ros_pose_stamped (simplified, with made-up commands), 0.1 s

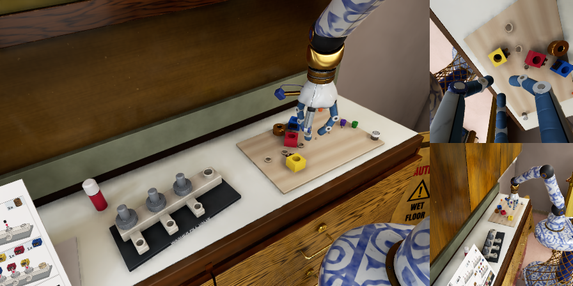R 378 -226 130, 0 0 -100, 9 -100 0, 32, tips 0 -24 146, 21 12 146, -21 12 146. Base. Camera 198 358 562, 53 -58 -62, -78 -61 -9
pose: {position: {x: 0.3776, y: -0.2259, z: 0.1303}, orientation: {x: 0.999, y: 0.044, z: 0.002, w: 0.000}}
gripper: {position: 0.0325}
thumb: {thumb_x: 0.0000, thumb_y: -0.0244, thumb_z: 0.1465}
index: {index_x: 0.0207, index_y: 0.0120, index_z: 0.1462}
middle: {middle_x: -0.0210, middle_y: 0.0122, middle_z: 0.1465}
base: {forward: 0.0000, left: 0.0000, turn_left: 0.000}

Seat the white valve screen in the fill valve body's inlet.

pose: {position: {x: 0.3498, y: -0.2742, z: 0.1288}, orientation: {x: 0.996, y: 0.087, z: -0.002, w: 0.003}}
gripper: {position: 0.0330}
thumb: {thumb_x: 0.0000, thumb_y: -0.0245, thumb_z: 0.1463}
index: {index_x: 0.0210, index_y: 0.0123, index_z: 0.1463}
middle: {middle_x: -0.0213, middle_y: 0.0125, middle_z: 0.1463}
base: {forward: -0.0001, left: 0.0001, turn_left: 0.000}
